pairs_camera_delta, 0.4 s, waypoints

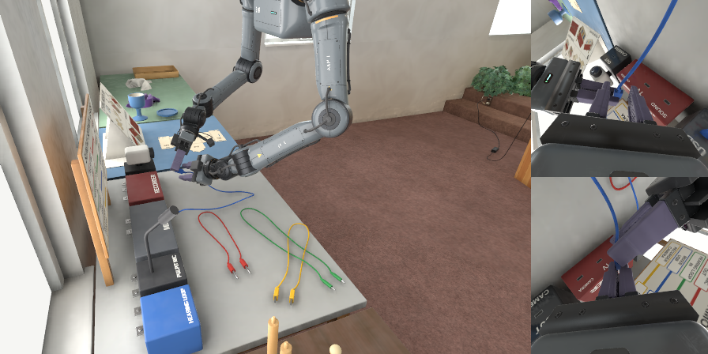R -317 -33 1208, -26 90 -34, 34 -24 -91, 8. L -280 -17 1207, -79 6 60, -17 93 -32, 34. Base. Camera 699, 2 -87 -49

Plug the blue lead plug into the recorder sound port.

R: position x=+0 y=+0 z=+0 rotation rx=+0.0 ry=+0.0 rz=-0.1 grip=-8 | L: position x=-4 y=+1 z=+4 rotation rx=-0.3 ry=+0.2 rz=-0.4 grip=-32
